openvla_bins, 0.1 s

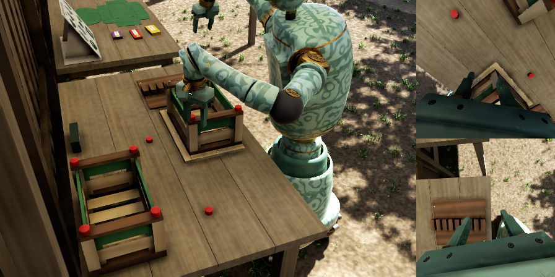R -25 -496 1776, -15 65 75, 86 -30 42, 66. L -39 -57 1231, 0 81 59, -82 -34 47, 50. Base. Camera 869, 0 -81 -59

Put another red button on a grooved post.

128 128 128 128 128 128 153 132 143 117 128 138 135 116 128 128 128
